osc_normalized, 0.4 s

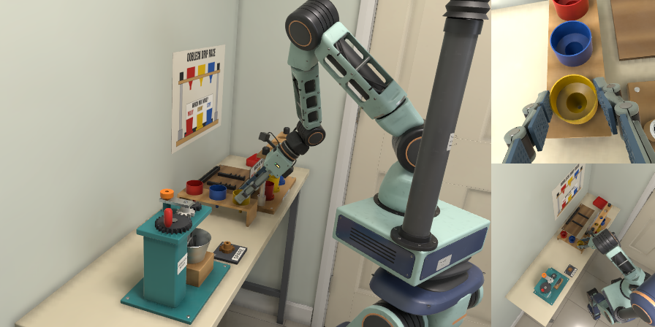R 484 134 83, 45 45 -77, 70 -71 0, 53. Camera -479 879 621, 74 -57 -34, -59 -81 7

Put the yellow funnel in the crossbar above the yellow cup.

[0.001, -0.001, 0.158, 0.000, 0.000, 0.000, 0.28]
